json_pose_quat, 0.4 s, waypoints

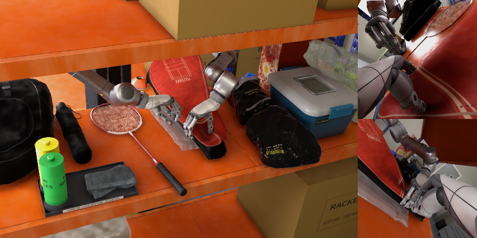R 614 -243 114, 35 33 -88, 29 85 43, 6, tips 17 39 134, 26 62 136, 7 62 135, -11 44 72. L 662 -141 33, 12 -11 -99, 32 94 -7, 75, tips 10 1 133, 24 -92 135, 7 -90 135, -11 -91 131. Base. Camera 1612 -1269 1064, -57 61 -55, 70 71 5
{"right": {"position": [0.614, -0.243, 0.114], "rotation": [0.145, 0.182, 0.952, 0.198], "gripper": 0.006, "thumb": [0.017, 0.039, 0.134], "index": [0.026, 0.062, 0.136], "middle": [0.007, 0.062, 0.135], "ring": [-0.011, 0.044, 0.072]}, "left": {"position": [0.662, -0.141, 0.033], "rotation": [0.067, 0.162, 0.983, -0.047], "gripper": 0.075, "thumb": [0.010, 0.001, 0.133], "index": [0.024, -0.092, 0.135], "middle": [0.007, -0.090, 0.135], "ring": [-0.011, -0.091, 0.131]}, "base": [0.000, 0.000, 0.000]}

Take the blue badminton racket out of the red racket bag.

{"right": {"position": [0.616, -0.243, 0.113], "rotation": [0.144, 0.182, 0.952, 0.197], "thumb": [0.016, 0.038, 0.135], "middle": [0.007, 0.061, 0.135], "ring": [-0.011, 0.043, 0.071]}, "left": {"position": [0.664, -0.144, 0.024], "rotation": [0.060, 0.163, 0.983, -0.065], "gripper": 0.060, "thumb": [0.011, -0.012, 0.134], "index": [0.024, -0.089, 0.135], "middle": [0.007, -0.089, 0.135], "ring": [-0.011, -0.089, 0.131]}}
